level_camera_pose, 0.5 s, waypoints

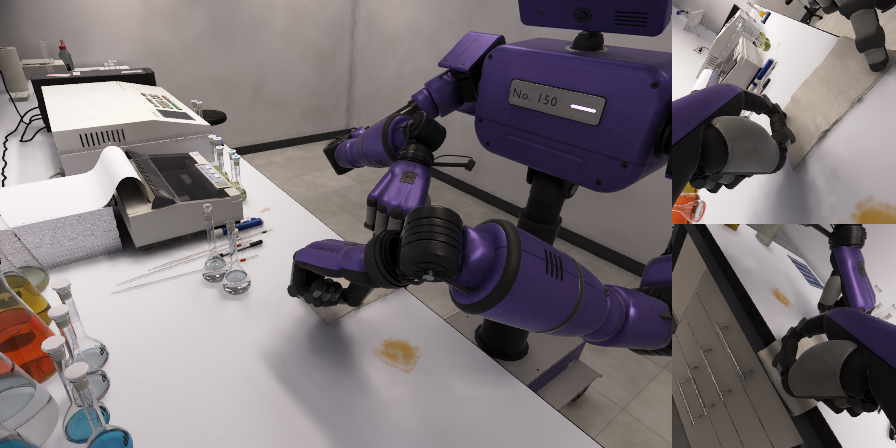R 174 583 848, -13 98 -14, -35 -18 -92, 0, tips 57 136 166, 51 193 212, 10 70 112, -17 66 103, -38 66 95. L -6 574 612, -31 95 -3, 53 14 -84, 0, tips 57 -137 166, 51 -193 213, 9 -71 112, -17 -66 103, -38 -65 95. Camera 583, 2 50 87, 100 -4 0
R544646462487598486465482408000t500500500i500500500m500500500r500500500l500500500 L499643403469595497553514416000t500500500i500500500m500500500r500500500l500500500

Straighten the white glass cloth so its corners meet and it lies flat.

R538646457487598487465483408000t500501500i499498501m500500499r500500501 L493644398470595495552513416000t501500500i500502499l500500501
